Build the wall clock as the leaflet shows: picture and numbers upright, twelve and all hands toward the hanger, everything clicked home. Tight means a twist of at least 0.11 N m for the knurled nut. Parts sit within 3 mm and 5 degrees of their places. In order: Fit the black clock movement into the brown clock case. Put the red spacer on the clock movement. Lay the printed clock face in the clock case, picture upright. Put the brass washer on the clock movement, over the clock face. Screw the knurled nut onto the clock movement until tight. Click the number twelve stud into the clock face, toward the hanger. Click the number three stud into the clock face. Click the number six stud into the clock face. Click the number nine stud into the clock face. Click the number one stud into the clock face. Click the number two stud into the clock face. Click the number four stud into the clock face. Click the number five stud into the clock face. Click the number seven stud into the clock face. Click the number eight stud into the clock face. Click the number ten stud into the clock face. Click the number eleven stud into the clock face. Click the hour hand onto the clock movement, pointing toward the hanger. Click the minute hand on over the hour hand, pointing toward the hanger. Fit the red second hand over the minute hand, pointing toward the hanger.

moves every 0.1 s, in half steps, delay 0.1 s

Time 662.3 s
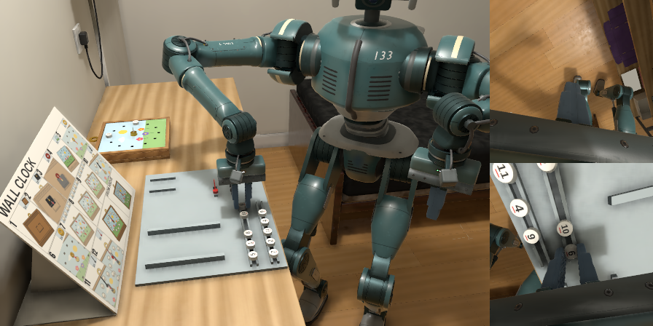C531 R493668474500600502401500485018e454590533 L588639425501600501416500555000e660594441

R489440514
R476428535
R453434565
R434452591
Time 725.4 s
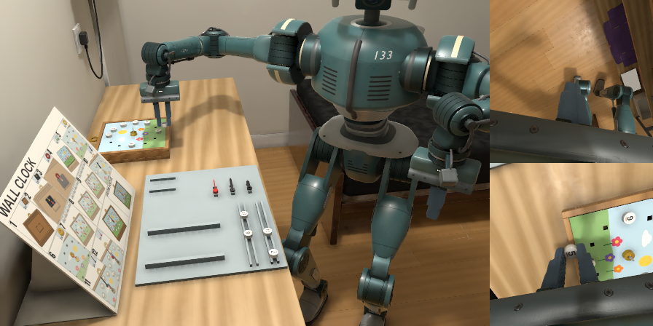C531 R430651560500600501401500486018e472609621 L588639425501600501416500555000e660594441

R444520601e533512526
R456528579e523512516
R472534550
R485534525
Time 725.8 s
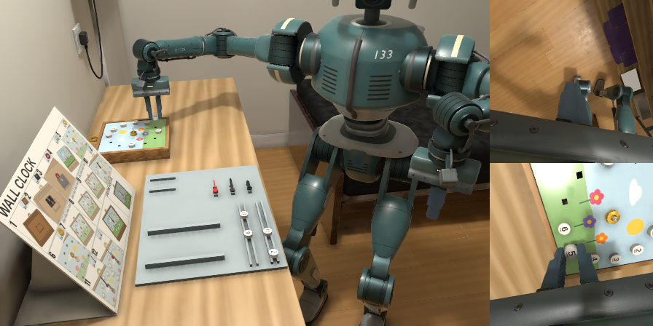C531 R421657578500600501401500486018e478611625 L588639425501600501416500555000e661594441

R493520507501500501500
R499508501
hold
hold
R500508500
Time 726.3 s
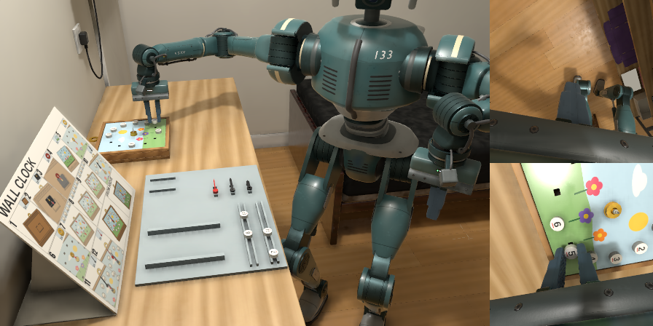C531 R421659579499600502401500486018e478611625 L588639425501600501416500555000e661594441

R500514500
R501516501
R501514499
R501510499
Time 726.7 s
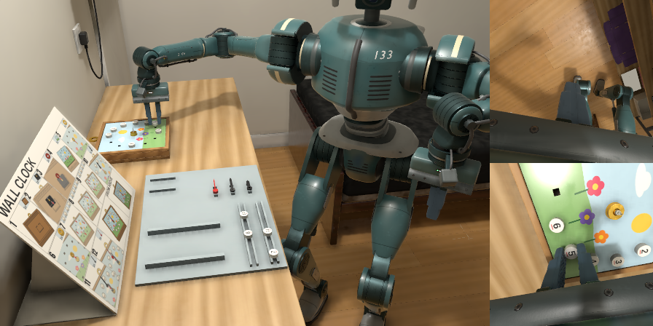C531 R421662579499600502401500486018e478611626 L588639425501600501416500555000e661594441

R500506500
R500504500
hold
hold
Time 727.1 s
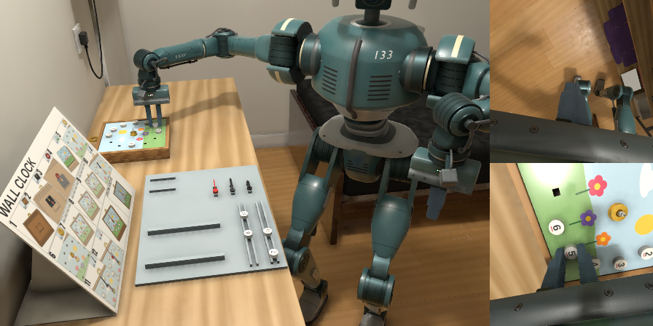C531 R421663579499600502401500486018e478611626 L588639425501600501416500555000e661594441

hold
R500506500
R500514500
R500516500
R499520501
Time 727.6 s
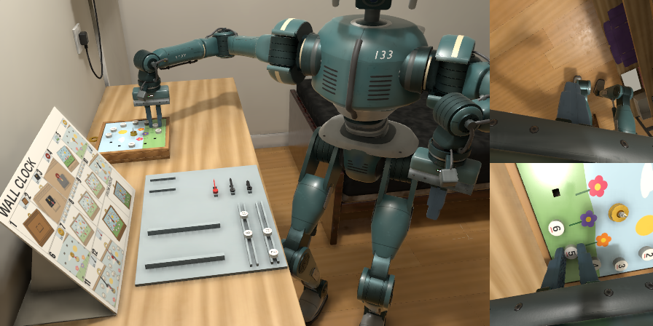C531 R421664578499600502401499486018e478610626 L588639425500600501416500555000e660594441

R499522501
hold
hold
hold
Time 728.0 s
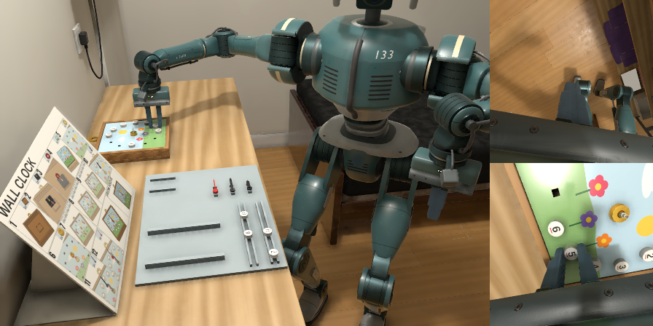C531 R421665578499600502401499486018e478610626 L589639425500600501416500555000e661594441

R500510500e500506500
R500504500e500506500
R500500500e500504500
R500498500e503504500
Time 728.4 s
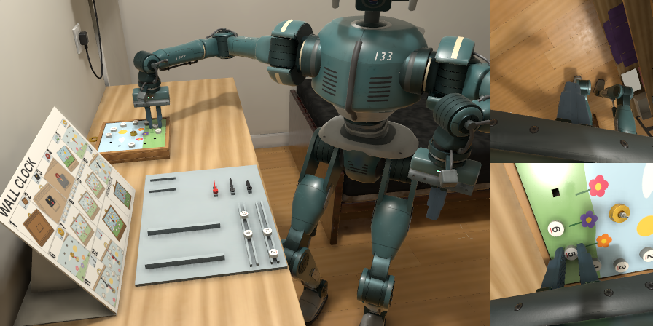C531 R421665578499600502401500486018e478611626 L588639425501600501416500555000e660595441

Re500498500
hold
hold
hold
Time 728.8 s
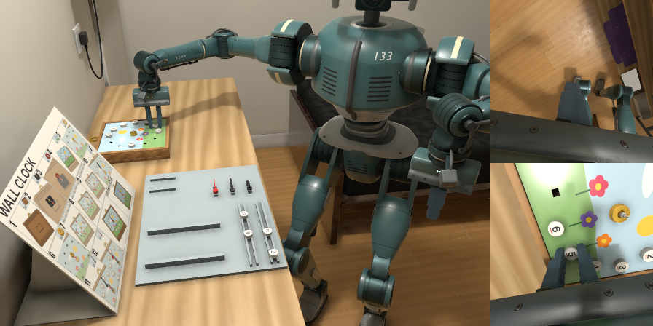C531 R421665578499600502401500486018e478611626 L588639425501600501416500555000e660595441

R500498500500500500513
hold
hold
hold
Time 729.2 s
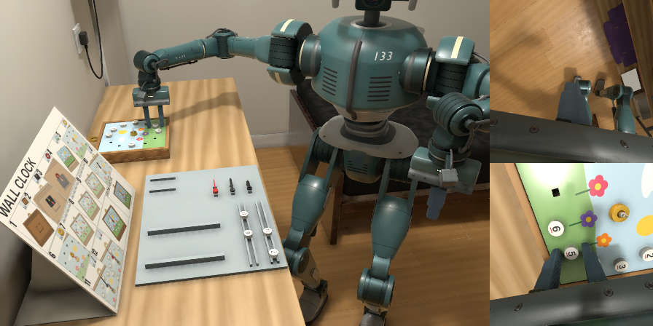C531 R421664579499600502401500486031e478611626 L588639425501600501416500555000e660594441

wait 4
R501500501
hold
hold
hold
R500484500
R504466496
